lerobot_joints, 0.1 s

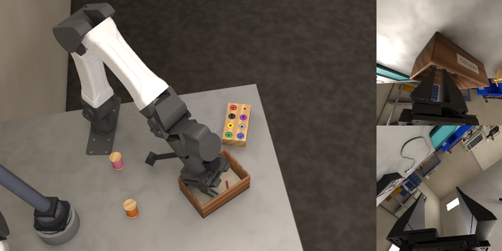R joints -57 -60 167 10 18 2, 270 -327 127, 95 27 -14, -18 87 46, 75. L joints 38 6 122 24 96 9, 345 87 32, 44 -21 -87, 46 89 1, 15. Camera 417 -472 1009, -10 60 -79, 100 5 -8
{"right_j1.pos": -57.5, "right_j2.pos": -60.0, "right_j3.pos": 166.8, "right_j4.pos": 10.1, "right_j5.pos": 18.5, "right_j6.pos": 2.3, "right_grip.pos": 100, "left_j1.pos": 38.5, "left_j2.pos": 5.6, "left_j3.pos": 121.6, "left_j4.pos": 24.3, "left_j5.pos": 96.0, "left_j6.pos": 9.5, "left_grip.pos": 20}

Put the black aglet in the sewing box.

{"right_j1.pos": -57.5, "right_j2.pos": -60.0, "right_j3.pos": 166.8, "right_j4.pos": 10.1, "right_j5.pos": 18.5, "right_j6.pos": 2.3, "right_grip.pos": 100, "left_j1.pos": 37.9, "left_j2.pos": 1.4, "left_j3.pos": 121.0, "left_j4.pos": 27.6, "left_j5.pos": 97.5, "left_j6.pos": 10.4, "left_grip.pos": 25}
